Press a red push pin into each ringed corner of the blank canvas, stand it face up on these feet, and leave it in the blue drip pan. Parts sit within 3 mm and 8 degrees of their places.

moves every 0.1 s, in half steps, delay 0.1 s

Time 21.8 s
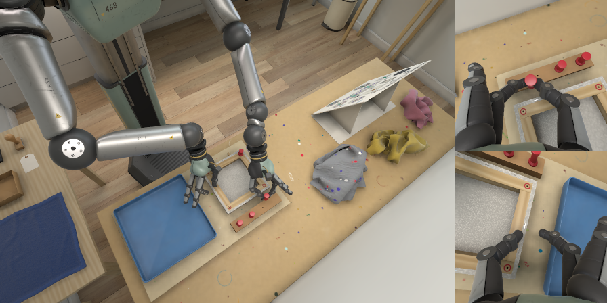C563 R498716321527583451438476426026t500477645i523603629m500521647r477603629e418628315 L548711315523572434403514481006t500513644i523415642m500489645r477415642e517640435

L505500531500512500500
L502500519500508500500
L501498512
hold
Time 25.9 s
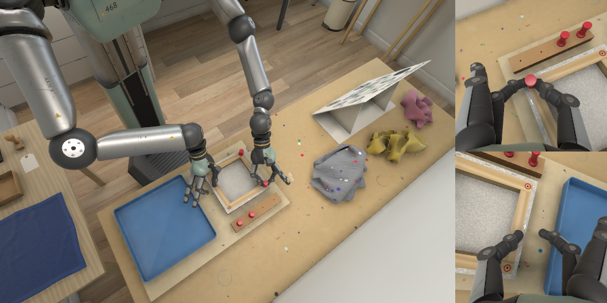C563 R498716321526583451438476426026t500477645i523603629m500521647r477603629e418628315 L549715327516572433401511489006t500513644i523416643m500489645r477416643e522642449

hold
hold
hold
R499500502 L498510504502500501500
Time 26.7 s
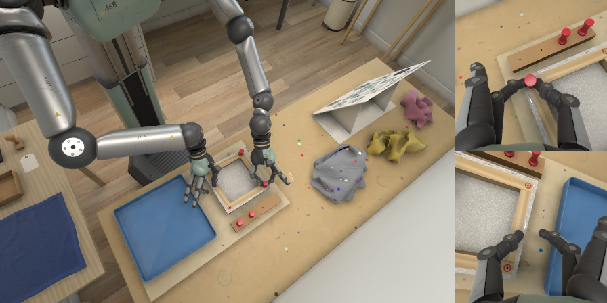C563 R498716322527583451438476426025t500478645i523603629m500521647r477603629e419628315 L549717327515572433401511489006t500512643i523416643m500488645r477416643e521643447

L497532507505502503500
R498506499 L497532512506500501500
L496534514t500472484m500542470
R498506499t500498501
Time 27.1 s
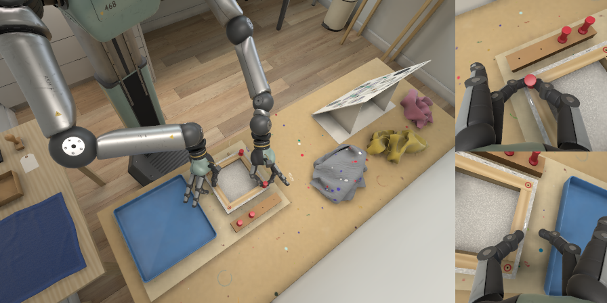C563 R498716322527583451438476426025t500478644i523603629m500521647r477603629e419628315 L549718327515573433401511490006t500512643i523416643m500488645r477416643e520643447

hold
hold
R498500499t500497501 L498526510t500478488i500496497m500535479r500496497
R501494498500500500500 L498516508504500502500t500492497i500498499m500513495r500498499
R501494498 L498506504502500501500t500501500i500499500m500501500r500499500e504496500
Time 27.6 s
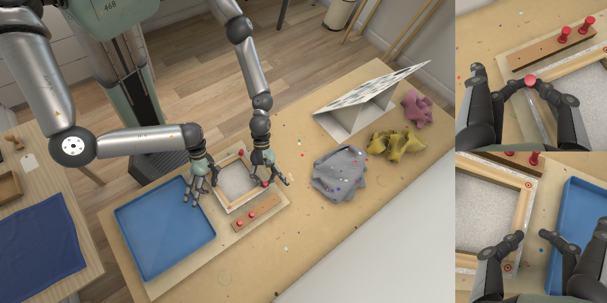C563 R498716322527583451438476426025t500478645i523603629m500521647r477603629e419628315 L549718327515573433401511490006t500512643i523417643m500488645r477417643e520643446

Rt500497501 L499498502500500500500m500501500
L499496502t500501500m500501500
R499494502t500498501 Lm500500499
R500472500t500501500 Lt500503500i500497498m500497500r500497498
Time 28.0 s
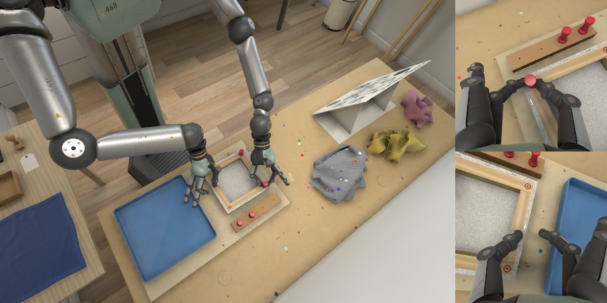C563 R498716321527583451438476426027t500476645i523603629m500521647r477603629e419628315 L549718327515573433401511490011t500514644i523416643m500486646r477416643e521643448

R506454492 L497494501t500507501i500492495m500493500r500492495
R529460465504496500500 L497474501t500509501i500489493m500493500r500489493
R553480437507494499500 L497450503t500506501i500491493m500496500r500491493
R565492422508494497500 L490442517505504503500
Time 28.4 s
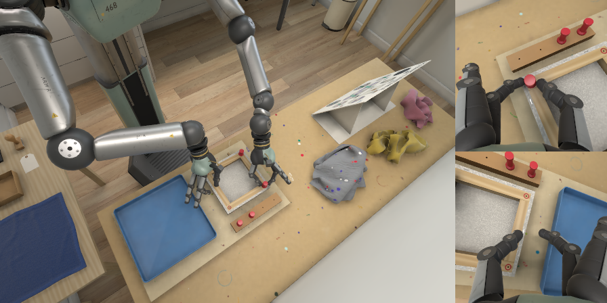C563 R501709318527584452439477425026t500477645i523603629m500521647r477603629e419625313 L549716327515573433401511490021t500520644i523409639m500481646r477409639e522642448

R567496421508494497500 L479444536512510508500i500496497r500496497
R564498424508492497500 L469456554518516513500i500489491r500489491e530474521
R561498429508492497500 L461472566524518515500e527474513
R549498441506494496500e540476509 L457482568526518516500i500493494r500493494e522476506
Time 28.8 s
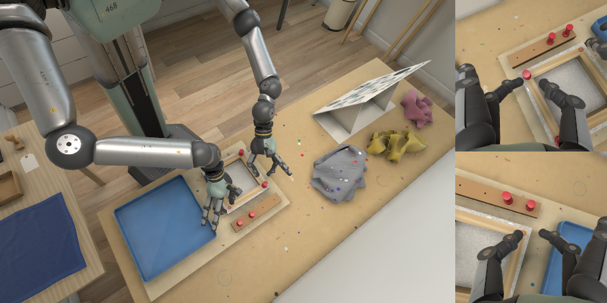C563 R516709300531586459442482420026t500477645i523603629m500521647r477603629e424618311 L545705334507578438400507497025t500522645i523404635m500479646r477404635e527639454

R534498460e537476510 L459484565524518515500
R516496479501498498500e523484506 L467486553519516511500
L475490539514512509500
L486494520508506506500
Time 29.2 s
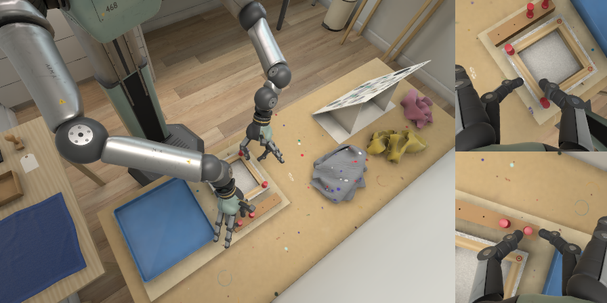C563 R524708291533587463444486418026t500477645i523603629m500521647r477603629e431613312 L537701348493587452401497510025t500522645i523397629m500479646r477397629e531635457

hold
L497500501
hold
hold
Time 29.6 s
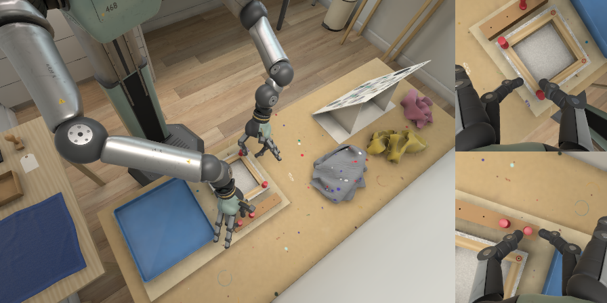C563 R524708291533587463445486418026t500477645i523603629m500521647r477603629e431613312 L535701350489589455401494512025t500522645i523397629m500479646r477397629e532634456

hold
hold
L496500500
R497498501
hold
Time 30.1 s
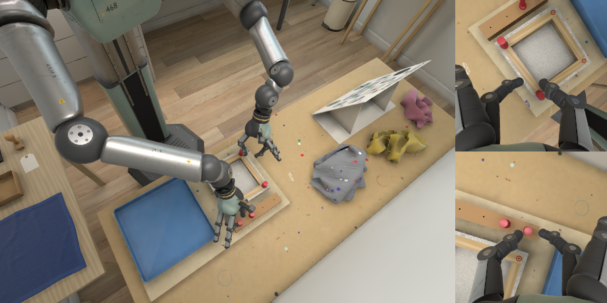C563 R524708291533587463444486418026t500477645i523603629m500521647r477603629e431613312 L535701350489589455401494512025t500522645i523397629m500479646r477397629e532634456

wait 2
Lt500503501i500501501m500497501r500501501
Lt500516504i500508506m500485504r500508506
Lt500531505i500518512m500468504r500518512
Lt500543501i500524514m500455500r500524514
Lt500539497i500520511r500520511
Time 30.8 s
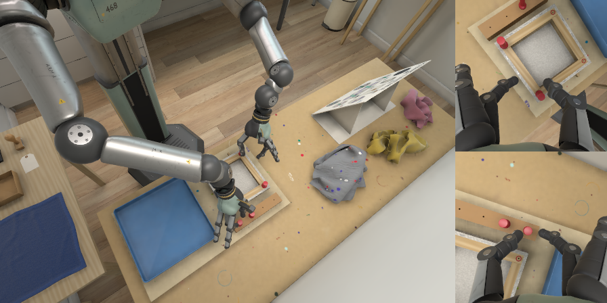C563 R524708291533587463444486418026t500477645i523603629m500521647r477603629e431613312 L535701350489589455401494512054t500536649i523406636m500464650r477406636e532634456

Lm500477496
Lt500514496m500490497
hold
hold
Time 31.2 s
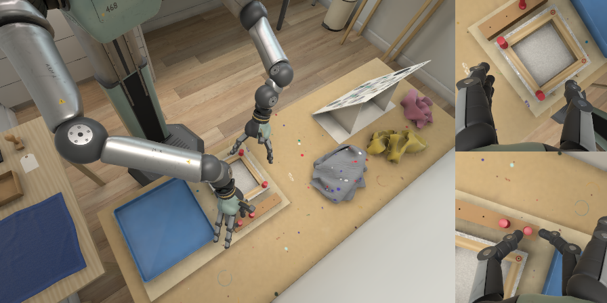C563 R524708291533587463444486418026t500477645i523603629m500521647r477603629e431613312 L535701350489589455401494512126t500572647i523425646m500428647r477425646e532634456

R502516501e518502513 L484510492t500499499i500504500m500503500r500504500
R506532501e529504522 L470522484t500495499i500507500m500507500r500507500
R506536501501502498500e531504523 L460534477t500491500i500509500m500509500r500509500
R502532501t500503499m500498500e528504522 L458542476t500490499i500510499m500510499r500510499
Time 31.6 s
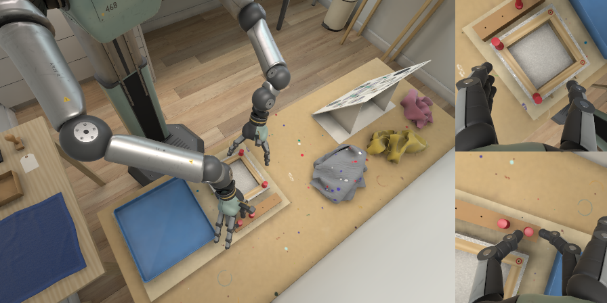C563 R525712291533587463445486418026t500477645i523603629m500521647r477603629e433613314 L532704348489589455401494512124t500572646i523430647m500430647r477430647e530636455

R499526502t500506499m500495500 L472540485t500491500i500510500m500510500r500510500
R497522503t500506500 L486532496t500493500i500510500m500510500r500510500
R496514505t500505500m500495500 L497520503t500494500i500510500m500510500r500510500
Rt500505500m500495500 L499504502t500494500i500511500m500511500r500511500
